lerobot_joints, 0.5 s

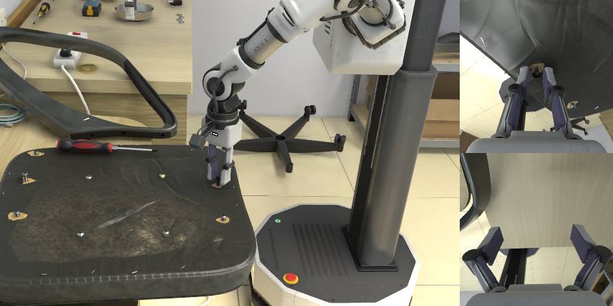R joints 127 0 67 0 -60 0, 680 -248 239, 0 0 -100, 0 -100 0, 96. L joints 142 52 115 -73 -40 84, 437 466 103, 0 0 -100, 80 -60 0, 20. Torso joints 599. Camera 516 1561 767, -8 -87 -49, -100 6 5
{"right_j1.pos": 126.6, "right_j2.pos": 0.0, "right_j3.pos": 66.6, "right_j4.pos": -0.1, "right_j5.pos": -59.9, "right_j6.pos": 0.1, "right_grip.pos": 100, "left_j1.pos": 142.3, "left_j2.pos": 52.1, "left_j3.pos": 114.5, "left_j4.pos": -73.4, "left_j5.pos": -40.3, "left_j6.pos": 83.6, "left_grip.pos": 21, "t1.pos": 598.6}

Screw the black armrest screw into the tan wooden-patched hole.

{"right_j1.pos": 126.6, "right_j2.pos": 0.0, "right_j3.pos": 66.6, "right_j4.pos": -0.1, "right_j5.pos": -59.9, "right_j6.pos": 0.1, "right_grip.pos": 100, "left_j1.pos": 142.4, "left_j2.pos": 52.0, "left_j3.pos": 115.0, "left_j4.pos": -74.5, "left_j5.pos": -40.3, "left_j6.pos": 152.3, "left_grip.pos": 21, "t1.pos": 598.6}
